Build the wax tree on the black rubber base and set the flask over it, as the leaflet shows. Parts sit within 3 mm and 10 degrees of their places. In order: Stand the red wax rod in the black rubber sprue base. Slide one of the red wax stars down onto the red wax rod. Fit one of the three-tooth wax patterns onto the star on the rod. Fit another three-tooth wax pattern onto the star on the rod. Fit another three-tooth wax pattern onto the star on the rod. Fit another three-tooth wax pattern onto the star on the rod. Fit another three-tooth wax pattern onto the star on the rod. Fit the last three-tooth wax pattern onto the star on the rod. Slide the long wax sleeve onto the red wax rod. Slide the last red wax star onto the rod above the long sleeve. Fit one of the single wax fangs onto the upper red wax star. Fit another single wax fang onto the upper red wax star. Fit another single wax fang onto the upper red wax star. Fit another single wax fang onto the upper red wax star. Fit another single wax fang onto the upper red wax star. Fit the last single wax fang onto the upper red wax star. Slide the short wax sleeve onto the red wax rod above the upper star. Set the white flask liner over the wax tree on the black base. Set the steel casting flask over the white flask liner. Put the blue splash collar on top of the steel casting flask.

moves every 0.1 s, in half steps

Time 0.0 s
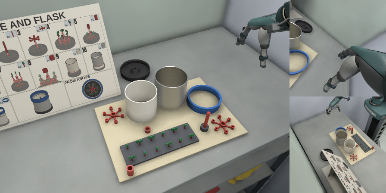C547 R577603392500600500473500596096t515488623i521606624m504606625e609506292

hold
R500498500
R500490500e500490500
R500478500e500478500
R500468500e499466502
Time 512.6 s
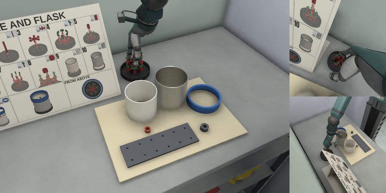C547 R489621406490593464475533591038t515519624i521604625m505540564e550508349

R500498500
hold
R499500502
R499500502
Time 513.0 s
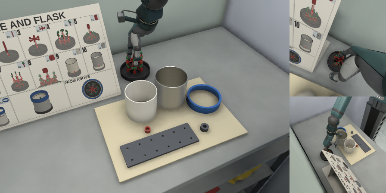C547 R488621407490593464475533591038t515519624i521604625m505540564e550508349

hold
hold
hold
R499500502
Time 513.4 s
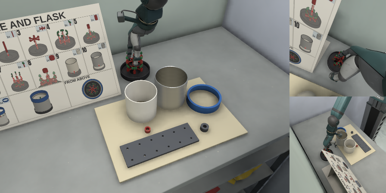C547 R488621407490593464475533591038t515519624i521604625m505540564e550508349

hold
hold
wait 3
R498500499
hold
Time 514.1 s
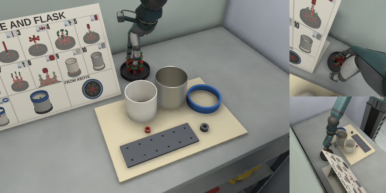C547 R488621407490593464475533591038t515519624i521604625m505540564e550508349

hold
hold
R499500502
hold
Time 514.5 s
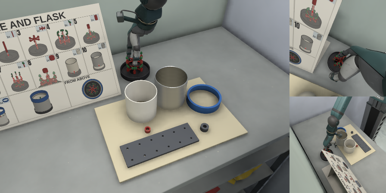C547 R488621407490593464475533591038t515519624i521604625m505540564e550508349

hold
hold
R499500502
hold
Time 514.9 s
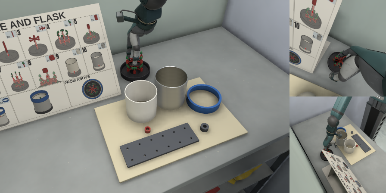C547 R488621407490593464475533591038t515519624i521604625m505540564e550509349

hold
hold
R503500500
R506500499
R507500498
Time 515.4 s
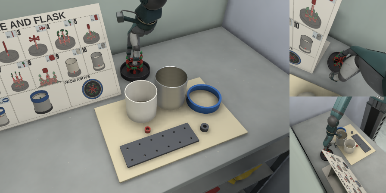C547 R488621407490593464475533591038t515519624i521604625m505540564e550509349

R508500496
R508500494
R505500494
R502500491
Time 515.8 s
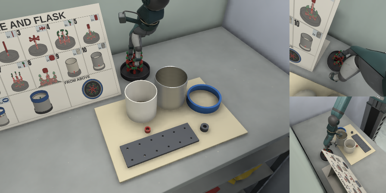C547 R489621406490593464475533591038t515519624i521604625m505540564e550507349

R502500491
hold
hold
hold
hold
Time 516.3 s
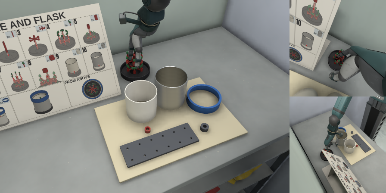C547 R490621405490593464475533591038t515519624i521604625m505540564e550506348

hold
R497498500
hold
hold
hold
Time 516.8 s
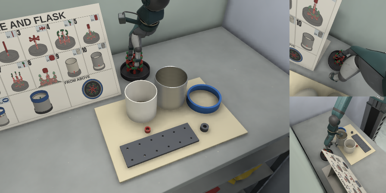C547 R489621405490593464475533591038t515519624i521604625m505540564e550506348

R500500503
hold
hold
hold
hold
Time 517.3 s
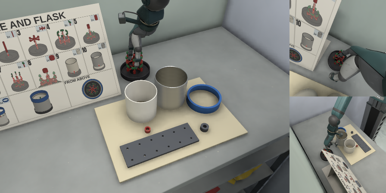C547 R489621405490593464475533591038t515519624i521604625m505540564e550507348

R502494501
R502490501
R499486502500498500500
R497486500501496498500
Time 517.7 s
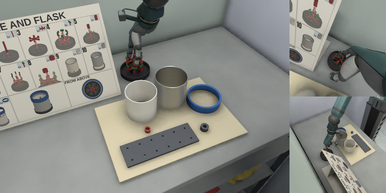C547 R489619405490593464475533591038t515519624i521604625m505540564e551506348

R493486499503490497500
R488488498504484495500
R484494500504482495500
R484502500504480495500
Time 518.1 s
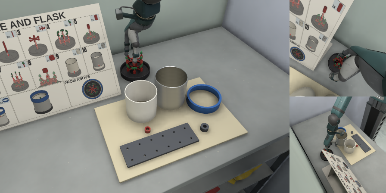C547 R487617406497594465466532588038t515519624i521604625m505540564e550506347

R484508500504482495500
R487510500503484497500
R493514499
R498516499
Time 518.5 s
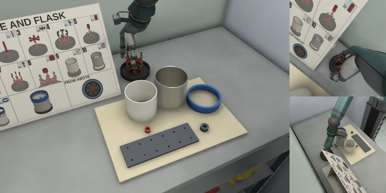C547 R485620406502594467458531585038t515519624i521604625m505540564e548509348

R500512500
R502508501500500500500
hold
R503502500
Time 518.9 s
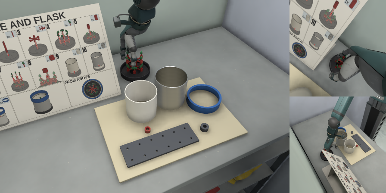C547 R485621406502594467458531585038t515519624i521604625m505540564e548511348

hold
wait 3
R502500501
R503500500
R503500500
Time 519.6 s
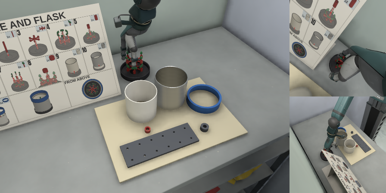C547 R486621406502594467458531585038t515519624i521604625m505540564e548511348

hold
R503500500
hold
R502498501
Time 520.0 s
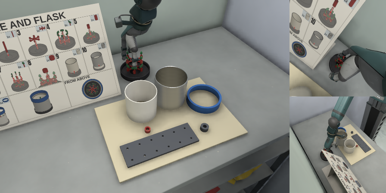C547 R486621406502594467458531585038t515519624i521604625m505540564e548510348

hold
hold
hold
hold
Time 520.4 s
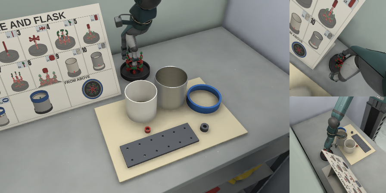C547 R486621406502594467458531585038t515519624i521604625m505540564e548510348

hold
hold
hold
hold
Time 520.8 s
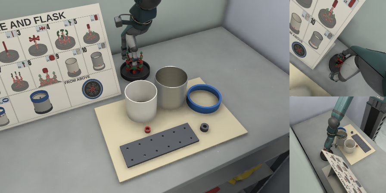C547 R486621406502594467458531585038t515519624i521604625m505540564e548510348

hold
hold
hold
R501502498
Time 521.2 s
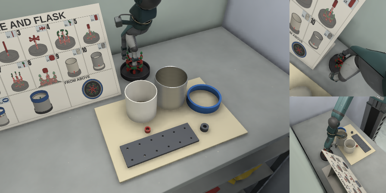C547 R486621406502594467458531585038t515519624i521604625m505540564e548510348

hold
hold
hold
hold
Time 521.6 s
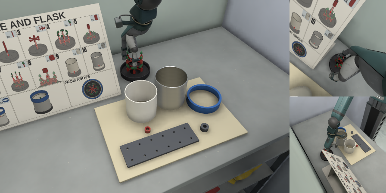C547 R486621405502594467458531585038t515519624i521604625m505540564e548510348

R501500498
hold
hold
hold
hold
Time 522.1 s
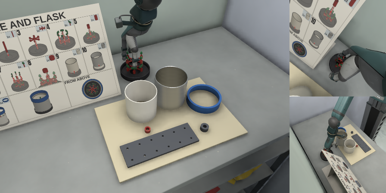C547 R486621405502594467458531585038t515519624i521604625m505540564e548510348

hold
hold
hold
hold
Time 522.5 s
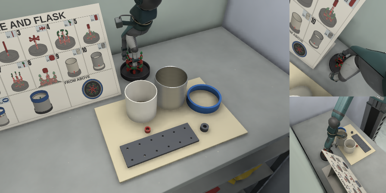C547 R486621405502594467458531585038t515519624i521604625m505540564e548510348

hold
hold
hold
hold
hold
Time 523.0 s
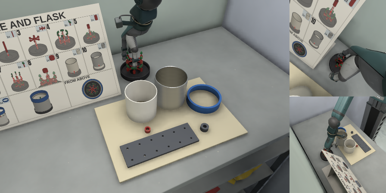C547 R486621405502594467458531585038t515519624i521604625m505540564e548510348

hold
hold
R500498500
R499498502
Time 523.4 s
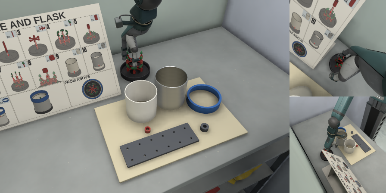C547 R486621405502594467458531585038t515519624i521604625m505540564e548510348

R498498506
R499500507
R501500508
R502500507500502500500
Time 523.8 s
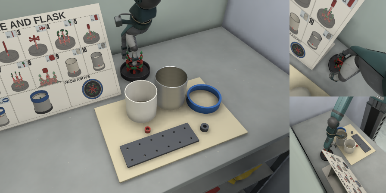C547 R486621407502594467459531586038t515519624i521604625m505540564e548511348

R502500504
R502500501
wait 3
R501500498
hold
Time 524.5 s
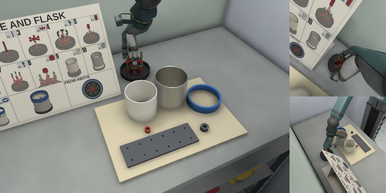C547 R486621407502594467459531586038t515519624i521604625m505540564e549511349

hold
hold
hold
hold
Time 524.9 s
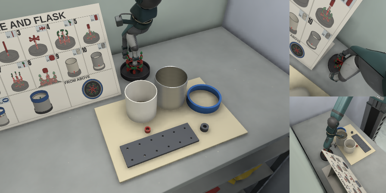C547 R486621407502594467459531586038t515519624i521604625m505540564e549511349

hold
hold
hold
hold
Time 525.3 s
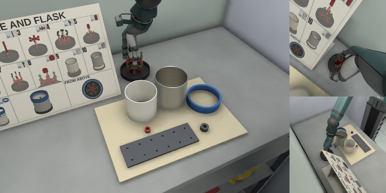C547 R486621407502594467459531586038t515519624i521604625m505540564e549511349

hold
hold
hold
hold
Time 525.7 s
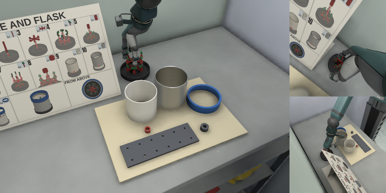C547 R486621407502594467459531586038t515519624i521604625m505540564e549511349

hold
hold
hold
hold
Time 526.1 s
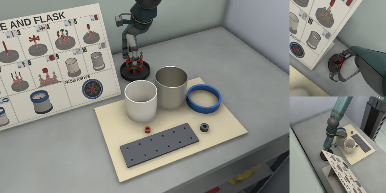C547 R486621407502594467459531586038t515519624i521604625m505540564e549511349

hold
hold
hold
hold
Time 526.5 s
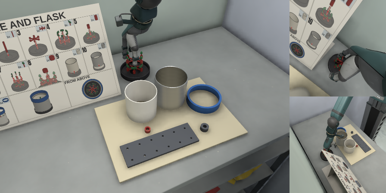C547 R486621407502594467459531586038t515519624i521604625m505540564e549511349

hold
hold
R502500501
hold
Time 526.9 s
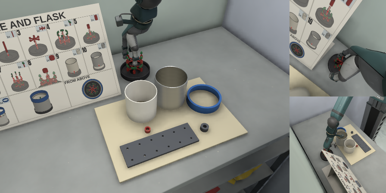C547 R487621407502594467459531586038t515519624i521604625m505540564e549511349

hold
hold
R500500497
hold
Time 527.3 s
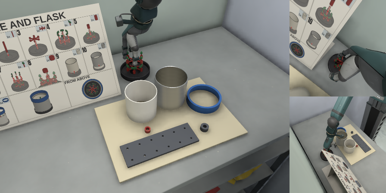C547 R487621407502594467459531586038t515519624i521604625m505540564e549511349

hold
hold
hold
hold
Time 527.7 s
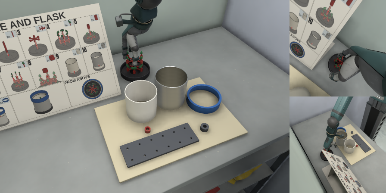C547 R487621407502594467459531586038t515519624i521604625m505540564e549511349

hold
hold
hold
hold
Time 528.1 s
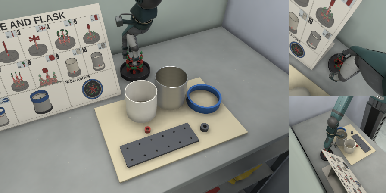C547 R487621407502594467459531586038t515519624i521604625m505540564e549511349

hold
hold
hold
hold
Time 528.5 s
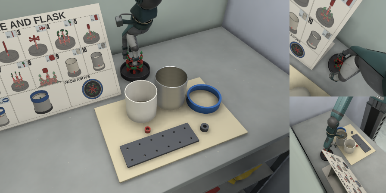C547 R487621407502594467459531586038t515519624i521604625m505540564e549511349

hold
hold
hold
hold
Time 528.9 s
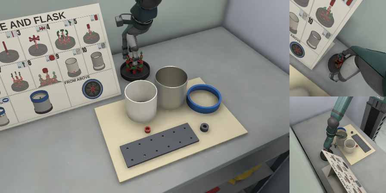C547 R487621407502594467459531586038t515519624i521604625m505540564e549511349

hold
hold
hold
hold
hold
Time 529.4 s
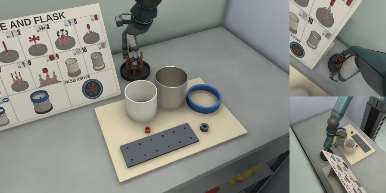C547 R487621407502594467459531586038t515519624i521604625m505540564e549511349

hold
hold
hold
hold
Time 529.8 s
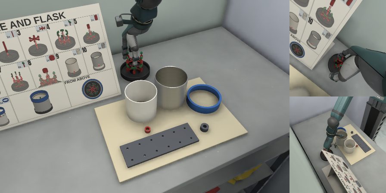C547 R487621407502594467459531586038t515519624i521604625m505540564e549511349

hold
hold
hold
hold
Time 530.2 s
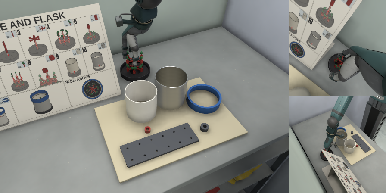C547 R487621407502594467459531586038t515519624i521604625m505540564e549511349

hold
hold
hold
hold
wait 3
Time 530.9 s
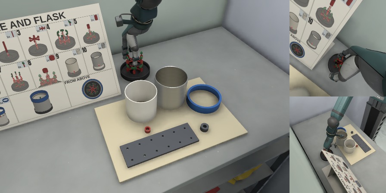C547 R487621407502594467459531586038t515519624i521604625m505540564e549511349

R501500498
hold
hold
hold
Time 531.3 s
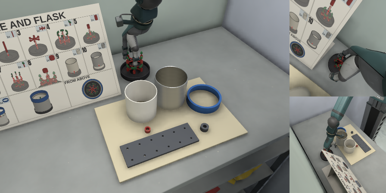C547 R487621407502594467459531586038t515519624i521604625m505540564e549510348

R498500499
hold
hold
hold
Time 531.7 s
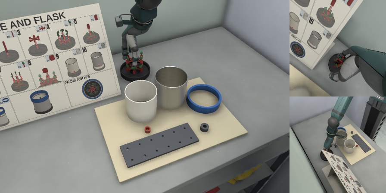C547 R486621406502594467459531586038t515519624i521604625m505540564e549511348

hold
hold
hold
hold
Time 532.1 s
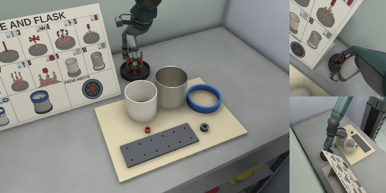C547 R486621406502594467459531586038t515519624i521604625m505540564e549511348

R497498500
hold
hold
hold
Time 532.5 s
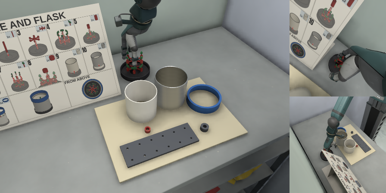C547 R486621406502594467459531586038t515519624i521604625m505540564e548511348

R500494500
R500486500
R500482500
R500482500
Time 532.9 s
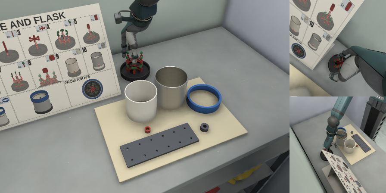C547 R486619406502594467459531586038t515519624i521604625m505540564e549509348

R500474500
R500466500
R500466500500498500500
R502472501
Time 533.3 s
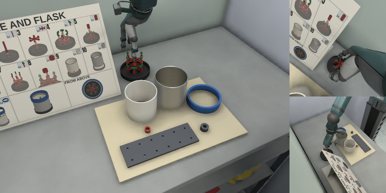C547 R486612406502594467459531586038t515519624i521604625m505540564e550505347

R502484501500500500500
R500492500
hold
hold
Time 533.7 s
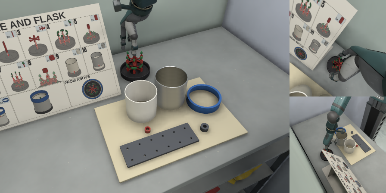C547 R486611406502594467459531586038t515519624i521604625m505540564e550503347

R514506496
R526512493500502500500
R536514491
R537516489500504500500
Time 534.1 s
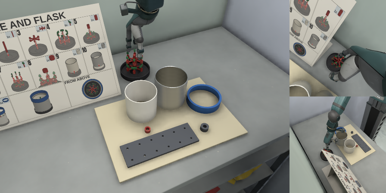C547 R492613405502594467460531586038t515519624i521604625m505540564e552501347

R537516489500504500500
R534516489500504500500
R526516493
R514518496
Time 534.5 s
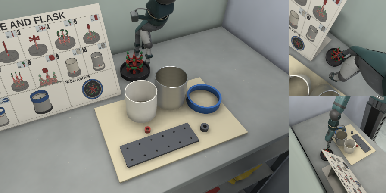C547 R498617403501595467462530587038t515519624i521604625m505540564e554498347

R507520498
R502518501
R500514500
R500510500
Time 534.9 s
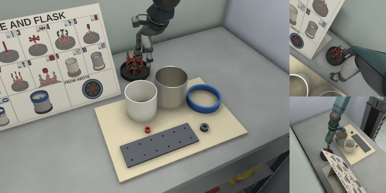C547 R498620403501594467462531587038t515519624i521604625m505540564e553500348

R500510500
R500508500
hold
hold
hold
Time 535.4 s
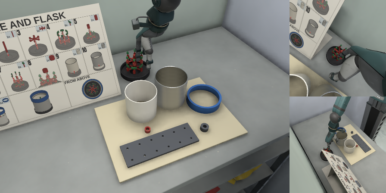C547 R498621403501594467462531587038t515519624i521604625m505540564e553502348

R500500500
hold
R498500499
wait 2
R499500502
hold
